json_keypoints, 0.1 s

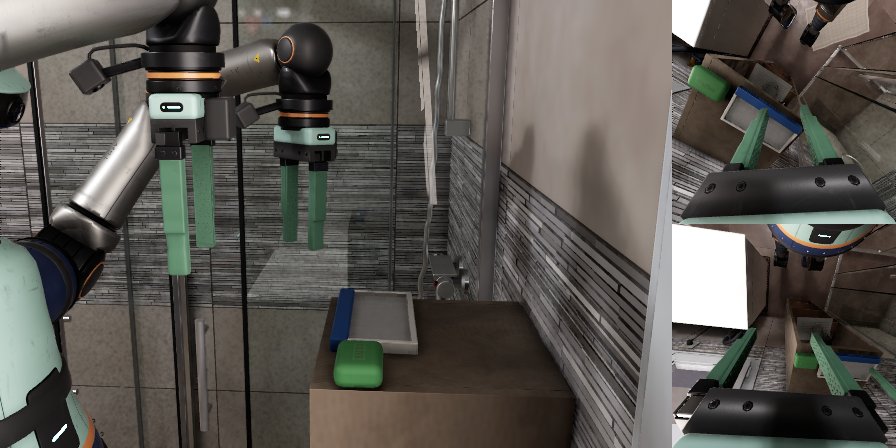R 335 -93 165, 0 0 -100, 0 100 0, 80. L 411 143 117, -2 -4 -100, -65 76 -2, 46. Camera 494 -663 319, -5 97 -22, 100 5 0
{"right": {"points": [334.7, -93.3, 285.3, 334.9, -143.1, 165.2, 335.0, -43.1, 165.4]}, "left": {"points": [413.1, 147.8, 237.3, 389.3, 167.8, 116.8, 432.1, 117.6, 118.0]}}

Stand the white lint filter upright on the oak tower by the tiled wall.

{"right": {"points": [334.9, -93.3, 285.4, 335.1, -143.1, 165.3, 335.2, -43.1, 165.5]}, "left": {"points": [431.3, 131.9, 218.1, 401.1, 141.8, 97.8, 456.4, 105.9, 99.0]}}
